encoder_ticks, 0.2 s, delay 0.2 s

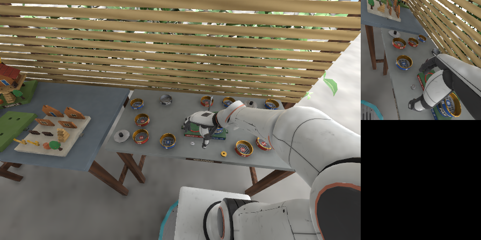R joints -2 -11 143 44 40 -94, 422 136 112, -7 6 -100, 71 70 -1, 108, tips 21 1 177, 34 131 178, 9 131 178, -14 57 94, -30 56 85. Torso joints 475. Base. Camera 17 166 736, 63 8 -77, 12 -99 0
2025,1926,3679,2551,2502,980,108,21,1,177,34,131,178,9,131,178,-14,57,94,-30,56,85,475,0,0,2048

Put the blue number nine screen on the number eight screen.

1837,2015,3644,2713,2350,1030,108,21,1,177,34,131,178,9,132,178,-14,57,94,-30,56,85,475,0,0,2048
